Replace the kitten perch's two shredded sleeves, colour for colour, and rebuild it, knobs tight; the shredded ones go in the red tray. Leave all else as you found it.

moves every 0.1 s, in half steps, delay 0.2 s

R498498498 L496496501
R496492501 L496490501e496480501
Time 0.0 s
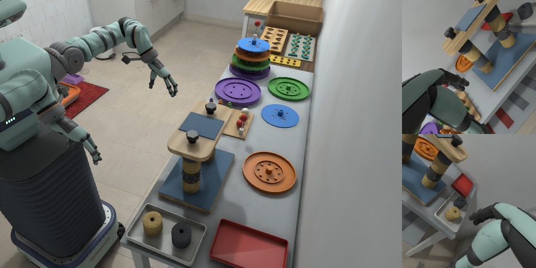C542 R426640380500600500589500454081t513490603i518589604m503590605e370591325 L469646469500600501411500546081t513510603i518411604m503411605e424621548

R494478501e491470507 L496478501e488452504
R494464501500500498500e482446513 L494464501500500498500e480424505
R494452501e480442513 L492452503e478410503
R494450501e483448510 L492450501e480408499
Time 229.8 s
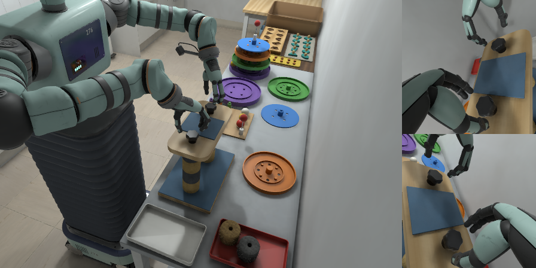C542 R497625394503600501597497524048t510509604i519570606m504570606e423574335 L513625434501600498454503589049t513491604i518430605m503430605e497602525

R422462450509466479500 L483462593477526493500e454516603
R427466454509468481500 L484466587479524493500e450514592
R446474463508476485500 L489474566485518494500
R468482474505484491500 L494484541492512497500
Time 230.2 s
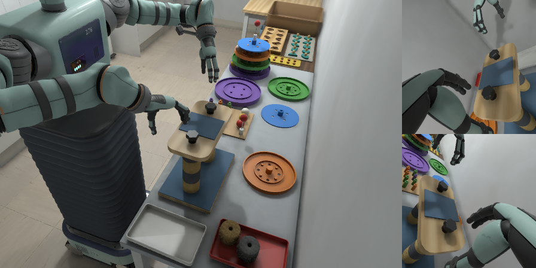C542 R480615382518598511586479547070t512498605i518580606m503580606e392571326 L509615453506598480473521594070t513502604i518420605m503420605e486605550

R486492486501492496500 L499492520496506501500
hold
hold
hold
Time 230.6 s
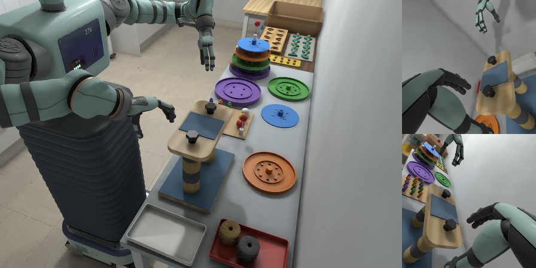C542 R476613379522596514581474553070t513497605i518580606m503580606e384570326 L508613459506597475478526594070t513502604i518420605m503420605e483605556

hold
hold
R496496503
R496496503
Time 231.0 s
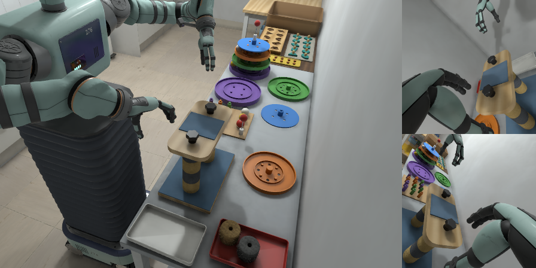C542 R476613379522597514581474553070t513497605i518580606m503580606e384570326 L508613459506597475478526594070t513502604i518420605m503420605e483605556

hold
L498498500
hold
Ri500501500 Lt500499500m500501500
R510504511499500504500t500506500i500495500m500494500 L501502490502492502500t500495500i500506500m500505500
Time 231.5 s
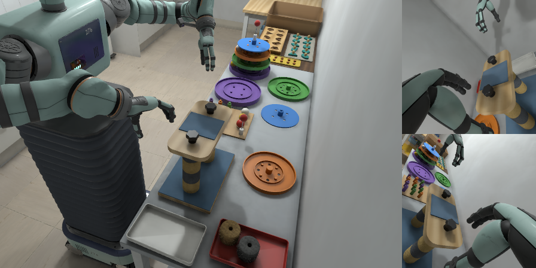C542 R476613379522597514581474553070t513497605i518580606m503580606e384570326 L508613458506597475478525594070t513502604i518420605m503420605e483605556

R529514522495498509500t500511500i500490500m500490500 L504512471507478505500i500510500
R554524537492498513500t500507501i500496501m500498500 L507520451511466507500t500495500i500504500m500505500
R571534549488500518500t500500499i500501500m500499500e625514517 L509526434515456508500t500495500i500504500m500505500
R576540554487500520500t500502500i500498500m500497500 L512528428516450510500t500495500i500502500m500505500
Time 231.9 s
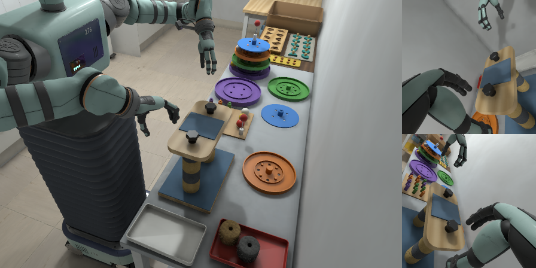C542 R480616382517598512581479554057t513504605i518574606m503574606e390571326 L509615454506598479467521592060t513498604i518427606m503424605e485604553

R572540555486498518500t500502499i500499499 L512528426516448510500i500502500m500501500
R554538543488498514500t500504500i500494499m500495500 L507528430515450508500t500487500i500508500m500504500
R530540526493500507500t500504500i500497500m500495500 L504528439515456506500t500496500i500502500m500502500
R510540513496500503500t500509500i500492500m500491500 L502530455511468505500t500490499i500507499m500505499
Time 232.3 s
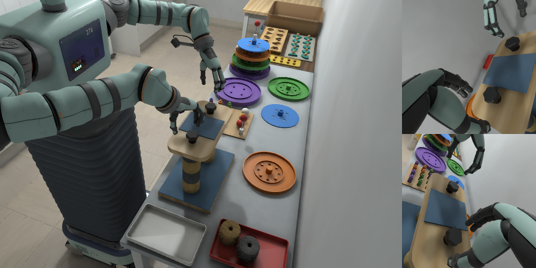C542 R496625393503600502583496556053t513507604i518573606m503571606e417575331 L512622439503600493435507575052t513493604i518429606m503428605e495600534

R501536504t500511500i500489500m500489500 L499536476504482501500t500501500i500501500m500502500
R498524502t500510500i500489500m500494500 L499536490502492500500t500497500i500505500m500507500
R498510502t500503500i500494500m500495500 L500532500500498500500t500497500i500505500m500510500e495532495
Rm500497499 L498520502m500505500
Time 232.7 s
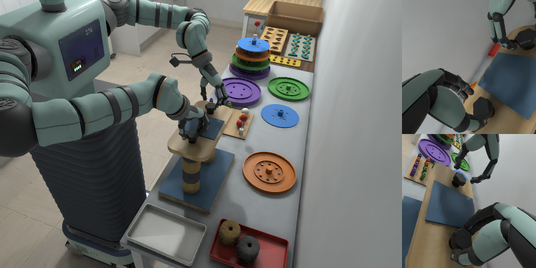C542 R499634395500600500583500556033t513517605i518562606m503562606e425579335 L513631430500600501420500560039t513486604i518435605m503433605e498600518

Rt501512497i499492498m500494498 L498508502t500501500i500505500m500505500
Rt502523494i499486496m500492497 Lt500493499i500504499m500501500
Rt502527492i499483495m500491497 Lt501482497i500510498m500504499
Rt502525492 Lt502472492i500516496m500506498
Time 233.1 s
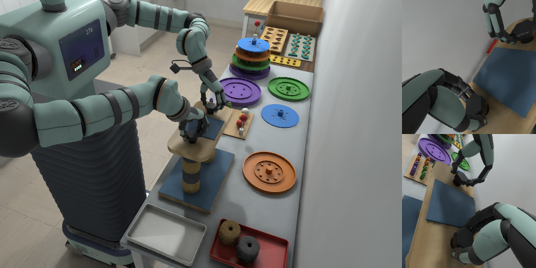C542 R499635396500600500583500556030t513517604i518560605m503560605e425580335 L514634431500600500420500560033t513486604i518439605m503440605e497603518

Rt502526492i500482495m501489497
Lt503472491i499518495m501509497
hold
Rt502524492i499484495
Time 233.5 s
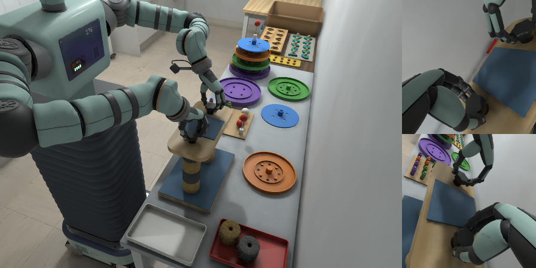C542 R499635396500600500583500556029t513518604i518560605m503560605e425580335 L513634431500600500420500560029t512482604i519440605m503441605e497603518

Rt501522493i498486496m500490497 L498498500500520500500
Rt501520494i498487496m500491497 L498498500500552500500t504474492i499517495m500508498
Rt501519495i499487497 L498498500500574500500t503476493i499516496m500507498
L498498500500580500500t503477493i499515496
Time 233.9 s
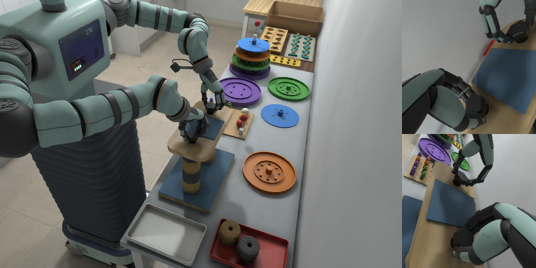C542 R499635396500600500583500556029t513518604i518560605m503560605e425580335 L513634431500600500433500574029t513483604i518440605m504441605e497604521

Rt501522494i499486497 L498498500498558500500t502479494m500506498
L498498500498526498500t501480494i499514496
Lt501481495m501505499
Rt501521494 Lt500481495
